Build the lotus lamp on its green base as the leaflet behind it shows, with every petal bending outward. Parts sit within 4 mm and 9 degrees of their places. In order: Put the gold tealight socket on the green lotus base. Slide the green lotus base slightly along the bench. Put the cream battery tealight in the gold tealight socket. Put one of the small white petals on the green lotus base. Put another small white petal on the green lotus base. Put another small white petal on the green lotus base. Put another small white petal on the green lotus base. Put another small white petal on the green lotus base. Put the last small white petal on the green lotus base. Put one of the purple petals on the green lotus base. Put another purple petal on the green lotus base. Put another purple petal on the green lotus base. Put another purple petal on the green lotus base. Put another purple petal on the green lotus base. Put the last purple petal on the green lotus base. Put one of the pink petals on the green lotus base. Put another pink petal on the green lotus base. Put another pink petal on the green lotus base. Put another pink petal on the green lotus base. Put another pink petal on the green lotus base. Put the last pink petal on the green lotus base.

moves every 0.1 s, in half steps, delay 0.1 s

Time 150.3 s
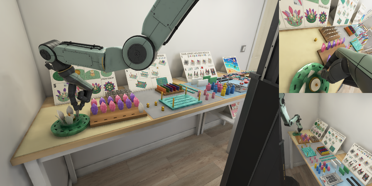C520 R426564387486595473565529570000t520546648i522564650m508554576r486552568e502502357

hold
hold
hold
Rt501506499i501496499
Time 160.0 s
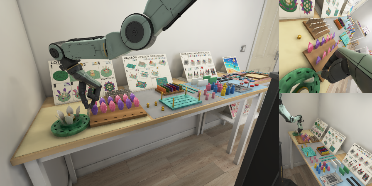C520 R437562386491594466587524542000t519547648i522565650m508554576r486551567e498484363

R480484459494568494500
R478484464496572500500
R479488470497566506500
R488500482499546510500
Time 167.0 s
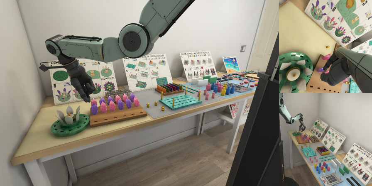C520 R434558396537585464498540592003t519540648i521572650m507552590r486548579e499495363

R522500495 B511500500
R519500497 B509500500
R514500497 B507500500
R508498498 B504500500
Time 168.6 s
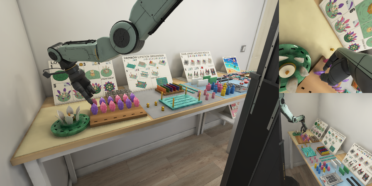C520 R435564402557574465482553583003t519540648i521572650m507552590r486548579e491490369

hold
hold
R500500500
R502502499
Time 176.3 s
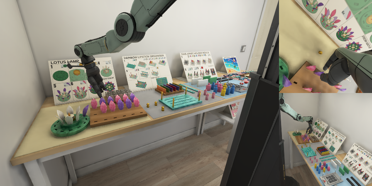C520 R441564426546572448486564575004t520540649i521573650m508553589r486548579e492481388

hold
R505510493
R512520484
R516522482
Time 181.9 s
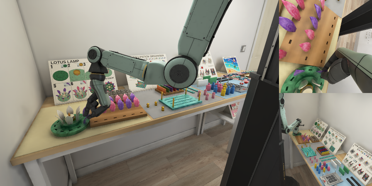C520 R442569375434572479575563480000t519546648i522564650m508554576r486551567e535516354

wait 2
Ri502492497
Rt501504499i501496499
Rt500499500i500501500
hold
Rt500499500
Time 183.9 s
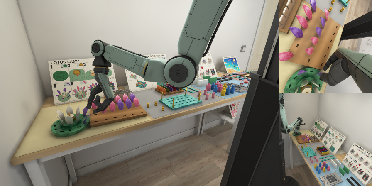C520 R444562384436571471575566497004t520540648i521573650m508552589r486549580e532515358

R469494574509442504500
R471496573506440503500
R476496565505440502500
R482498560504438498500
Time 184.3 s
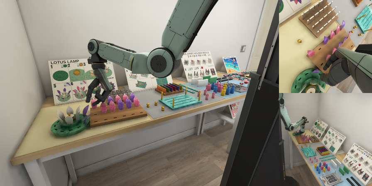C520 R439561399454572448566567534004t520540648i521573650m508552590r486549580e519509369

R488500557503436494500
R493500554506432490500
R497500549507430487500
R503500544508428482500
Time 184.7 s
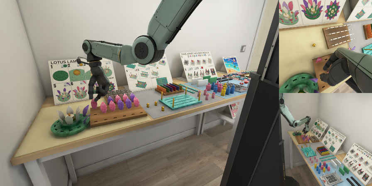C520 R439561411491574434544563564004t520540648i521573650m508552590r486549580e506498379

R509502541512424480500
R511504537515422481500
R515506533518422479500
R523510526521424480500
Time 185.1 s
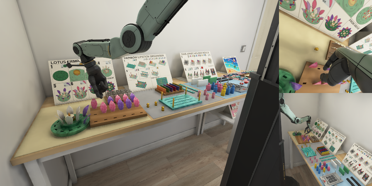C520 R444562421540577450507552585004t520540648i521573650m508552590r486549580e497490380

R527516520521432484500
R528520510517454489500
R523520501511476494500
R512514498506490499500
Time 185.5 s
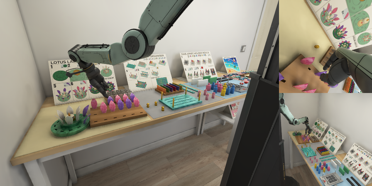C520 R450565425560577477479542588004t520540648i521573650m508552590r486549580e501497373

R504506500
R500502500500500500500
hold
R502502499
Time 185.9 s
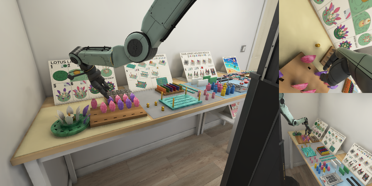C520 R451566425560577479478542588004t520540648i521573650m508552590r486549580e502498373

R508510498
R515520494
R519522492
R516520496i500498500
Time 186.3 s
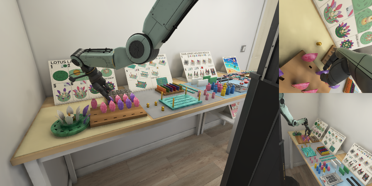C520 R454570424560577479478542588004t520540648i521573650m508552590r486549580e505500372

R510512497t500504500i501495500
hold
R500500500i501494500
Rt499503500i500495500
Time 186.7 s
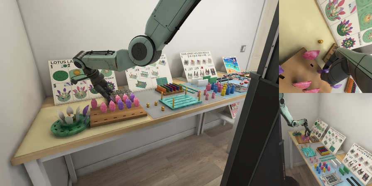C520 R455571423560577479478542588000t520543648i522568650m508552590r486549580e506501371

Rt499503500i500495500
Rt500499500
Rt501503499i501495498m500500499r500500499
Rt501507498i501492497m500500496r500500497
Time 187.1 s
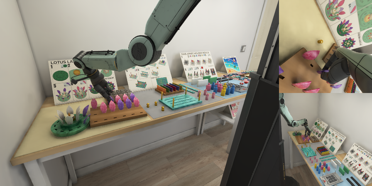C520 R455571423560577479478542588000t519542649i522564651m508552590r486549580e506501371

Rt501511496i501491496r500500496
R500498500m500500496
R500484500t501510497i502491497m500500496r500500497
R497470499500498500500r500500497
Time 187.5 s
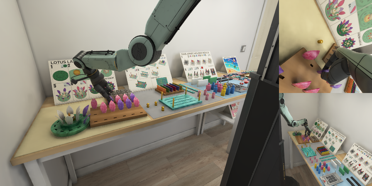C520 R455570423560577479478541588000t520545648i522564650m508552584r486549575e506501371

R488458491500492500500i502490497m500500496r500500497
R474450478500486500500m500500496r500501497
R448448455500474500500r500501497
R424450436498462501500m500500496r500501497
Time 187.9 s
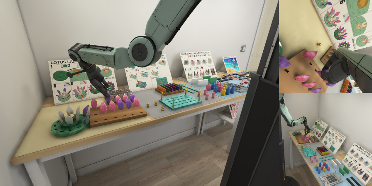C520 R448560418562577487467541585000t520545648i523564650m508552580r486550571e505501368

R410454426498454501500
R404460425498452501500m500501497r500501497
R403466425498450501500
R399474427498450501500
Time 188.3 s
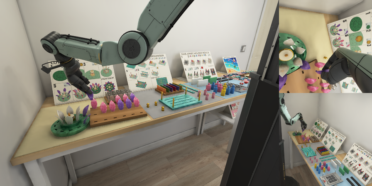C520 R427550403562578510438541567000t520545648i523564650m508553576r486551568e496497360

R397488431499448503500
R396502434501446506500
R407526434501448506500
R423546435502452504500
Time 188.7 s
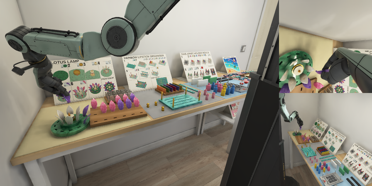C520 R404551389552578534416540537000t520545648i523564650m508553576r486551568e486489352

R452558444501462502500
R476560456501474502500
R492552473499484503500
R498538488499492503500
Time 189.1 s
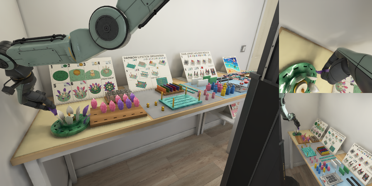C520 R396563379544577546410540518000t520545648i523564650m508553576r486551568e482486347

R501522497
Rt502510497m500501500r500501500
R501502502
hold
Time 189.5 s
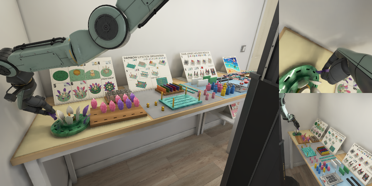C520 R396565379543577546410540517000t520545648i523564650m508554576r486551567e482486347

hold
hold
R500502500
R503504501
R504506500
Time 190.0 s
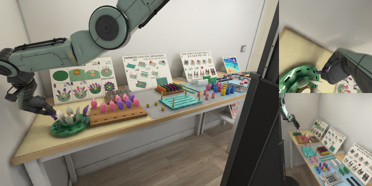C520 R396566379543578546410540517000t520545648i523564650m508554576r486552567e482486347

R504508500502500499500
R504506500
R504506500
R504508500
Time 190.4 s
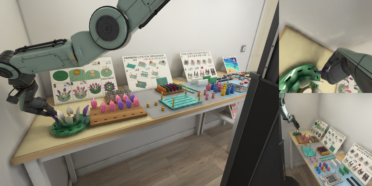C520 R398567379543577547410540518000t520545648i523564650m508554576r486552567e483486347

R501508502
R500510500
R500510500
R500510500
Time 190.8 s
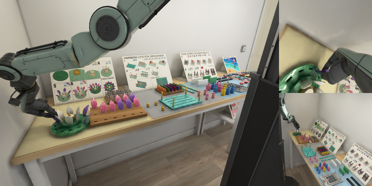C520 R398569379543577547410540518000t520545648i523564650m508554576r486552567e482486347

R500510500
R502508499
hold
Rt503510497
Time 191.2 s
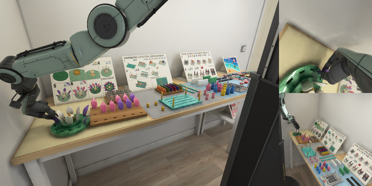C520 R398571379543577547410540518000t520545648i523564650m508554576r486552567e481485347

hold
hold
Rt501505499i500495499
Rt499500500i500499500
Rt500499500i500501500
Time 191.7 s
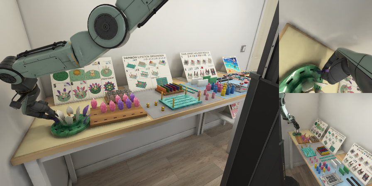C520 R398571379543577547410540518000t520544648i522565651m508554576r486552567e482485347

hold
Rt501500500i500501500
Rt500499500i500501500
Rt500495499i499505499m500500501r500500501
Rt500494500i499508499m500501504r500498505
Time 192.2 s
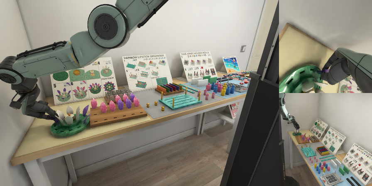C520 R398571379543577547410540518000t520542648i522566651m508554576r486552568e482485347

Rt500496500i499507499m500498508r500497508
Rt500499501m500496507r500497508
R501498493t500501500m500498507r500499506
R502492478t500502500m500500506r500500504
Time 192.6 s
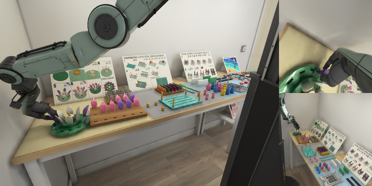C520 R398571379543577547410540518006t520538649i522573650m508552584r486548576e482485347

R505482468i500500501r500500503
R510468465499502503500
R516456475497506504500
R526448493496510505500
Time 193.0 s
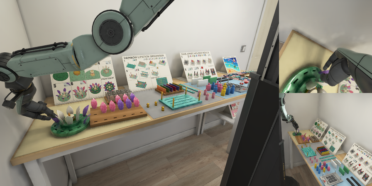C520 R399566372542578546409538518005t520539648i522574651m508552589r486548579e488492344

R531444503496514505500
R541446516494520501500
R559450541494534497500
R577460565493548492500
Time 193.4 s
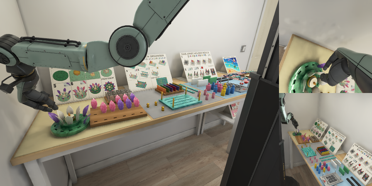C520 R408554373545582536411536529005t520539648i522573651m508552589r486548580e496499346

R589478579490554490500
R595492587487556489500
R599506590487558489500
R598514588489558492500
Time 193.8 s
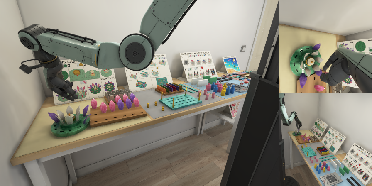C520 R429550389559581508431544558005t520539648i522573651m508552589r486548580e502502356

R601520586489556497500
R604526582488554500500
R604532578489554501500
R595534569492550502500
